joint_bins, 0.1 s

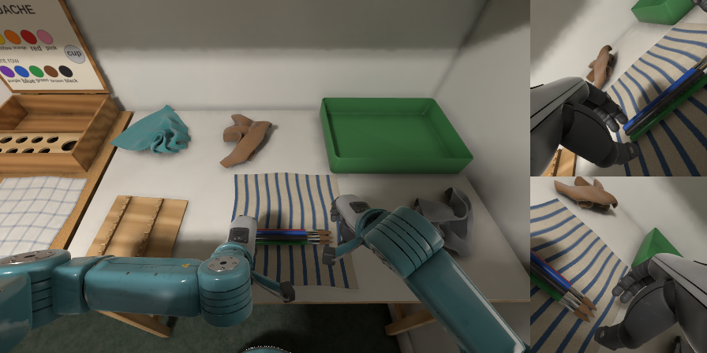R joints 9 26 -33 135 -1 -92 40, 385 -159 96, 3 0 -100, 100 1 3, 47, tips 15 16 125, 21 78 126, 4 79 125. L joints 44 22 -87 124 -7 -101 87, 362 37 69, 15 0 -99, -99 -1 -15, 28, tips 15 -26 125, 22 -69 125, 4 -68 126. Torso joints 327. Base. Head 0 52. Camera 137 0 596, 62 0 -78, 0 -100 0

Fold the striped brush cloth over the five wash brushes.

124 129 126 128 124 131 130 118 128 128 128 128 126 128 128 126 128 128 128 129 128 131 127 127 78 128 128 128 128 128 128 128 127 128 128 128 128 128 128 128
